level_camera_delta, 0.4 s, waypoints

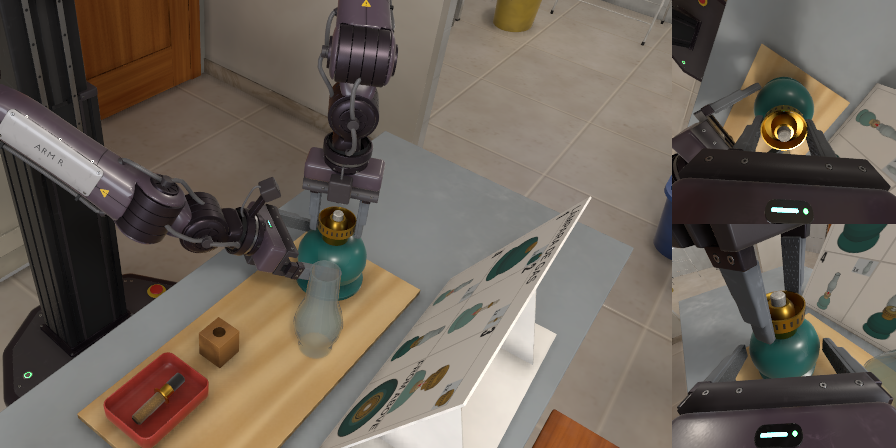R 51 704 761, 83 45 33, 37 0 -93, 109. L 75 658 770, 0 100 0, 99 0 -17, 59. Base. Camera 784, 7 65 76, 99 -11 0

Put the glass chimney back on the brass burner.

R500501500499499500501 L500499500500502500513 B500500500
